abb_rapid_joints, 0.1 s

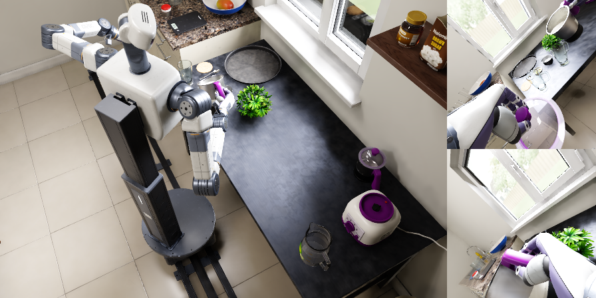R joints -25 19 -20 122 -7 -5 98, 424 -67 1043, 47 88 -11, 88 -46 7, 0, tips 15 39 122, 21 53 124, 5 45 120, -11 47 118, -27 48 107. L joints 74 94 -100 89 144 -42 -82, 440 508 1028, 12 -10 -99, -72 67 -16, 12, tips 16 -26 123, 24 -58 128, 3 -49 124, -12 -47 122, -28 -49 109. Torso joints 850. Base. Camera -626 -892 2359, 47 37 -80, 57 -82 -5
T_ROB_R: MoveAbsJ [-24.8,19.3,-19.5,122.4,-6.5,-4.9,97.6], vmax, fine, tool0;
T_ROB_R: g_MoveTo 0.0;
T_ROB_R: Set_thumb [15.0,39.2,122.0];
T_ROB_R: Set_index [20.9,53.0,124.3];
T_ROB_R: Set_middle [4.6,45.0,120.1];
T_ROB_R: Set_ring [-11.4,46.7,117.7];
T_ROB_R: Set_little [-26.9,47.8,107.2];
T_ROB_L: MoveAbsJ [73.8,93.7,-100.4,89.5,144.1,-41.6,-81.7], vmax, fine, tool0;
T_ROB_L: g_MoveTo 12.1;
T_ROB_L: Set_thumb [16.2,-26.5,122.7];
T_ROB_L: Set_index [23.7,-58.3,127.6];
T_ROB_L: Set_middle [3.4,-48.9,124.5];
T_ROB_L: Set_ring [-12.2,-46.7,121.5];
T_ROB_L: Set_little [-27.8,-48.8,109.4];
Set_torso [849.6];
Set_base [0.0,0.0,0.0];

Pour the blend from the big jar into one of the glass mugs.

T_ROB_R: MoveAbsJ [-24.0,19.4,-20.4,123.6,-7.3,-8.6,96.6], vmax, fine, tool0;
T_ROB_R: Set_thumb [19.0,71.6,106.5];
T_ROB_R: Set_index [18.9,26.0,109.3];
T_ROB_R: Set_middle [4.9,43.1,118.8];
T_ROB_R: Set_ring [-13.4,59.6,124.6];
T_ROB_R: Set_little [-25.9,45.8,107.2];
T_ROB_L: MoveAbsJ [73.8,94.0,-100.4,89.7,144.1,-41.6,-81.9], vmax, fine, tool0;
T_ROB_L: g_MoveTo 0.0;
T_ROB_L: Set_thumb [21.1,-63.5,106.7];
T_ROB_L: Set_index [17.8,-26.3,112.6];
T_ROB_L: Set_middle [4.5,-42.1,120.5];
T_ROB_L: Set_ring [-12.2,-47.4,121.6];
T_ROB_L: Set_little [-27.7,-48.7,109.4];
